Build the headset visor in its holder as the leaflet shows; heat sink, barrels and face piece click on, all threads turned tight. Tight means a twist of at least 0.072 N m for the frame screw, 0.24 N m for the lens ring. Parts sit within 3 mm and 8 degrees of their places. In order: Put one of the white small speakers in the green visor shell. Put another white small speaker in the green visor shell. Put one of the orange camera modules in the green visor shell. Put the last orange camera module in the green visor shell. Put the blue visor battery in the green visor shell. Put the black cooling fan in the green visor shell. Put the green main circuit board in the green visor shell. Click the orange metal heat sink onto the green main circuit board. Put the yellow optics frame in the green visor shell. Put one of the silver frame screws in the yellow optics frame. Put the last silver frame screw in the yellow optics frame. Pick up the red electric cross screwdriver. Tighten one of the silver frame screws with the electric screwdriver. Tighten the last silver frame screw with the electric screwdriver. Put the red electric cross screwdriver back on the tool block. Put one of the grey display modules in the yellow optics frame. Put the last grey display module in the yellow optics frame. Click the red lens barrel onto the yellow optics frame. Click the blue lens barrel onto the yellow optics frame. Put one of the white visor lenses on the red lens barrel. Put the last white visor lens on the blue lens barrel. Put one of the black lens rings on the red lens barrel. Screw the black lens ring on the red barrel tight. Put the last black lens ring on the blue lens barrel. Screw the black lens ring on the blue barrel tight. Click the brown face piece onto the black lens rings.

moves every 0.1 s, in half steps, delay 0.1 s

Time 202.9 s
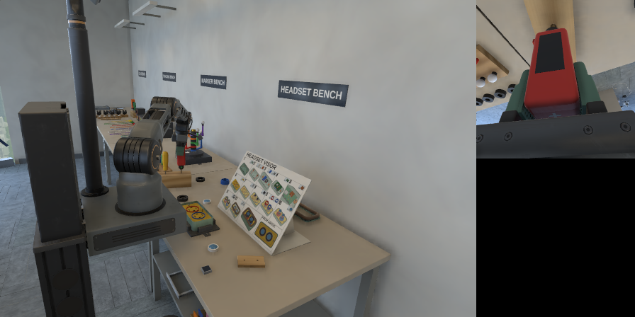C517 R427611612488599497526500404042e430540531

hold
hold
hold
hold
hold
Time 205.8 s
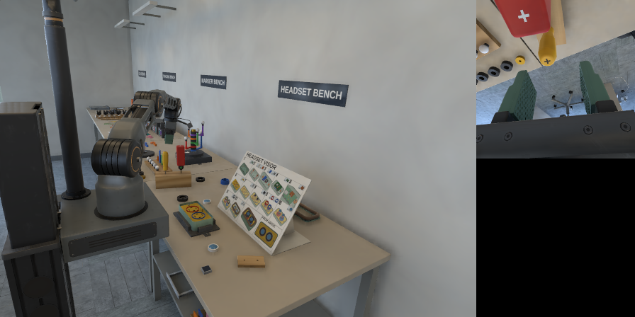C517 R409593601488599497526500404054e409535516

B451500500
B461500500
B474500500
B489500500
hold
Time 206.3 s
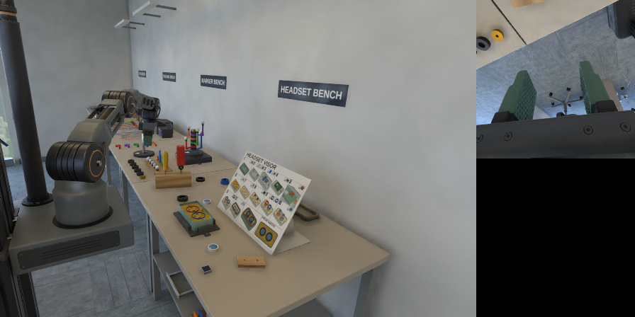C517 R390593590488599497527501404054e393535507

hold
hold
hold
hold
hold
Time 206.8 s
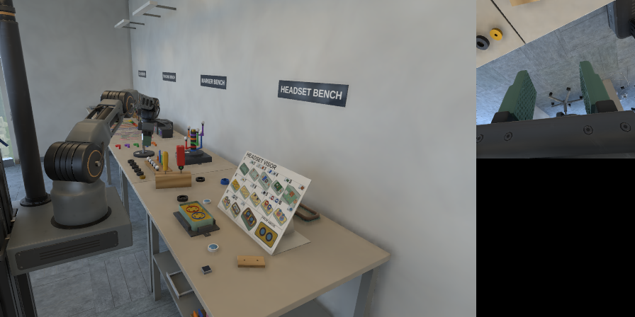C517 R391593590488599497526500404054e393535507

R505480491500500500488
R513464476
R532480450502498499500
R547510425501496497500
R552526409499496498500
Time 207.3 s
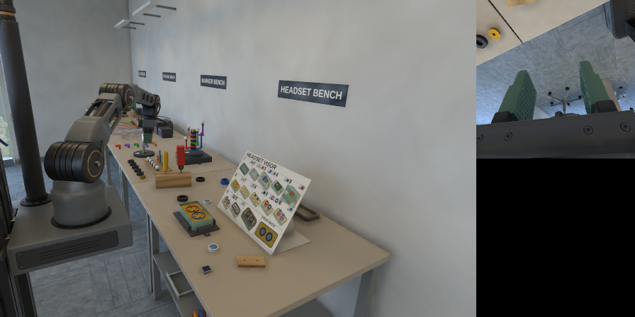C517 R394589585488599498527501404054e395525502

R558530402499494498500
R561530399499494498500
R561532399498496496500
R559532399498496496500
R559532399499496498500
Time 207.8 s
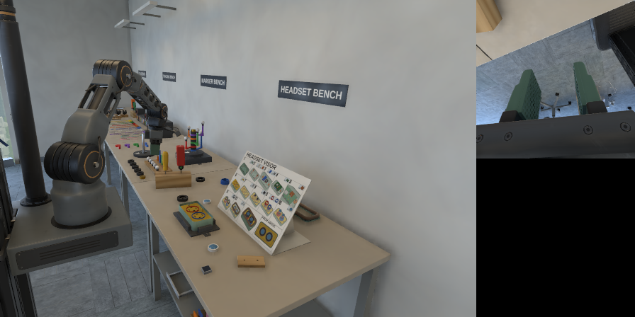C517 R412598556491600498532501405042e401505483

R559530399499496498500
R561530399499494498500
R560530401501494497500
R559532399
R559530399498496496500
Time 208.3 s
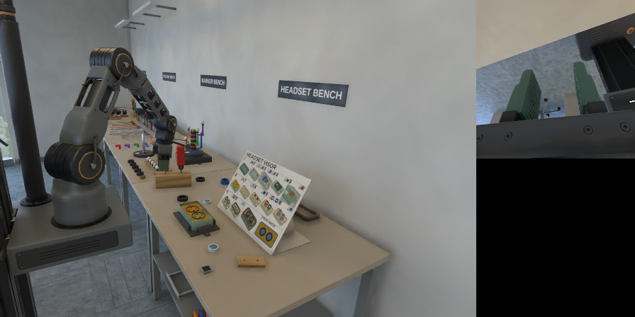C517 R429606528493600499536501407042e407499470

R560530401498494496500
R560530401499496498500
R561532400501496497500
R561532400501496497500
R561530403499496498500
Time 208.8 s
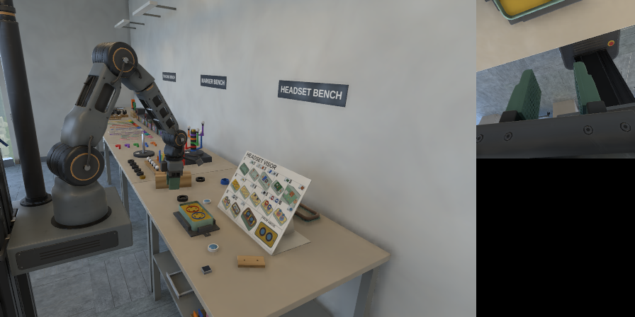C517 R445615500495600499540501408042e414497461

R562530402498496496500
R562530402500496496500
R560532401501496497500
R561530400499494498500
R562530402499494498500
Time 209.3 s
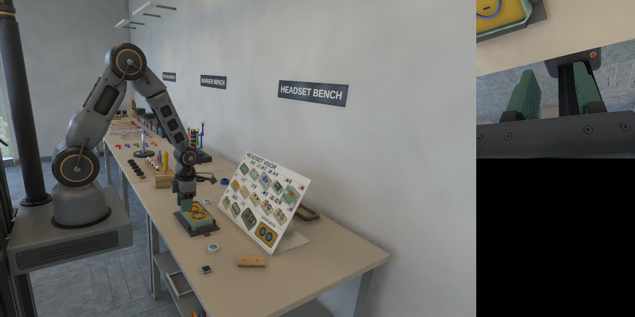C517 R462623473497600500543501410042e426500452

R564530401500496496500
R563532400500496496500
R562532402499496498500
R558536411499496498500
R550542423
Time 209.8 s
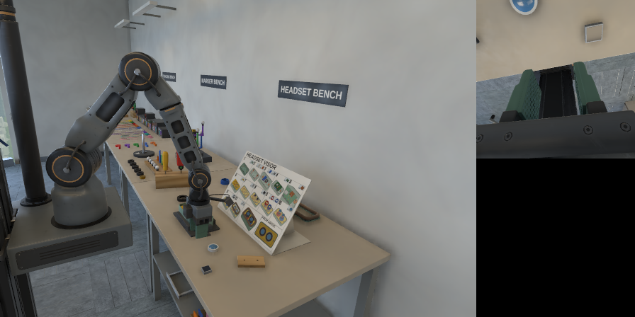C517 R478632446500600501547501412042e440507440

R533546452499498498500
R515548480
R505534497
hold
hold
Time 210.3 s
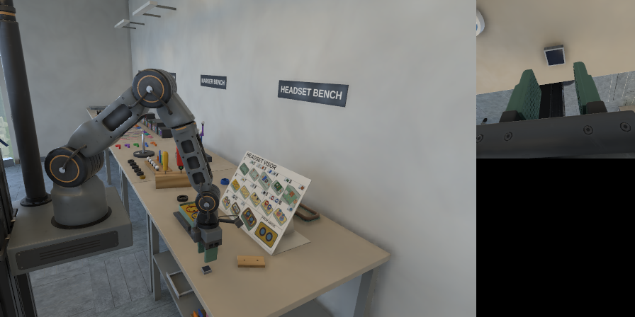C517 R484642437500600501549500413042e448515436

hold
hold
R500518500
R498536501500502500500
R498544501
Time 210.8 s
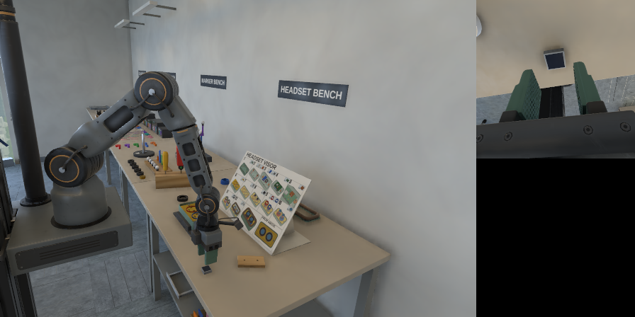C517 R484646437500600500548500412042e451517436

R500540500
R500534500
R500528500
R500516500
hold
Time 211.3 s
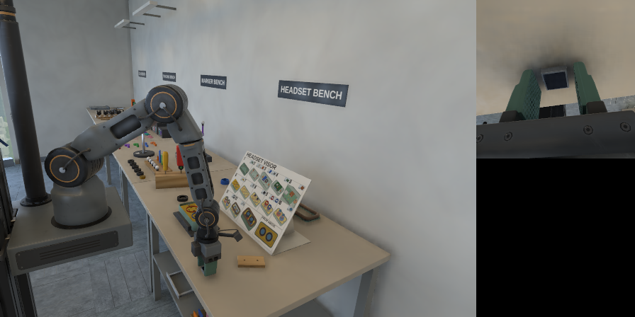C517 R484654437500600500548500412042e456524437

hold
hold
R500500500500500500482
hold
hold
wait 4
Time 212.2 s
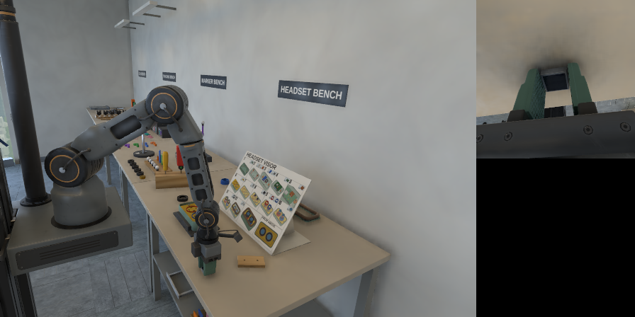C517 R484654437501600500548500412028e456524437

hold
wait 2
R496478511
R493458528
R487456561501500502500
R478466594502498504500
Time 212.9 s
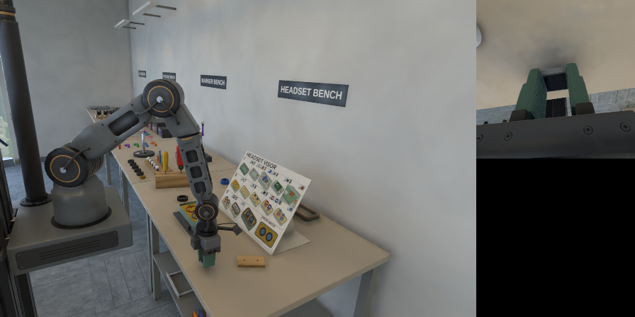C517 R482648444500600501548500412027e451518441

R477470610
R475470611502498504500
R475470611
R477470610502498504500
R476470613
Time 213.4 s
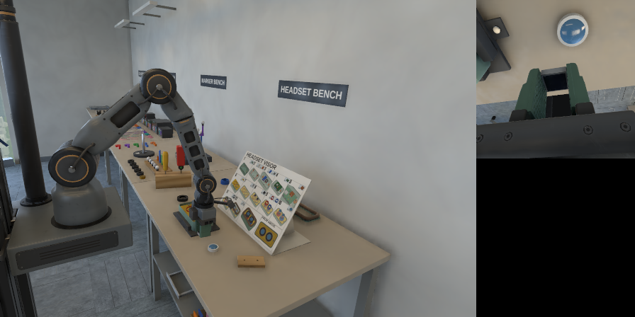C517 R475639474497600501550502413027e442513459

R476468613504498503500
R476470613504498503500
R476476609502498504500
R481500591
R488528563
